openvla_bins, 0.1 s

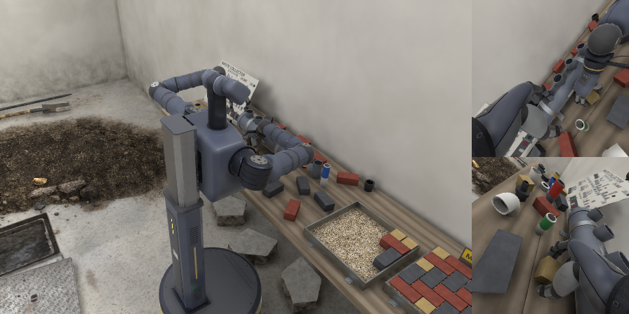R 90 -40 1950, -2 83 56, -33 -54 78, 66, tips 15 6 125, 24 87 126, 6 87 126, -10 40 66, -21 39 59. L 16 -255 1907, -2 83 56, -98 10 -17, 54, tips 15 -13 125, 24 -81 126, 6 -81 125, -10 -40 66, -22 -39 59. Base. Camera 1875, 2 -83 -56

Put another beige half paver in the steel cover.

128 128 128 128 128 128 118 128 131 128 128 125 128 128 124 128 128 128 128 128 128 128 128 128 128 128 128 128 142 128 128 128 128 128 128 128 128 128 128 128 128 128 128 128 128 128 128
